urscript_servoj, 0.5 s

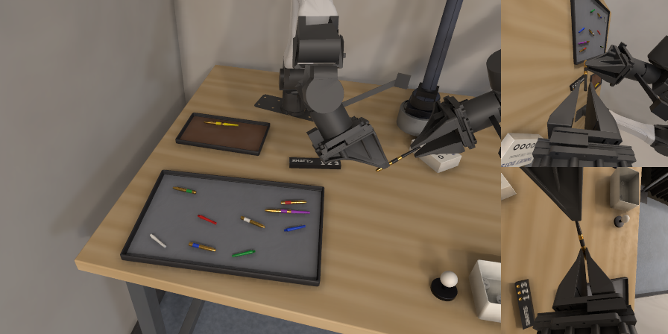R joints 26 2 119 33 60 90, 328 -33 916, 12 62 -78, 81 39 44, 6. L joints 51 -25 150 -5 78 -113, 294 18 937, 36 -78 -50, -4 -55 83, 16. Camera 958 12 1398, -69 -33 -64, -43 90 0
servoj([0.4501, 0.0338, 2.0747, 0.5810, 1.0445, 1.5724]) # right
rq_move(236) # right
servoj([0.8864, -0.4277, 2.6226, -0.0833, 1.3554, -1.9717]) # left
rq_move(201) # left

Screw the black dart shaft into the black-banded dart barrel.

rq_move(252) # right
servoj([0.8864, -0.4277, 2.6226, -0.1941, 1.3461, -1.2373]) # left
rq_move(200) # left
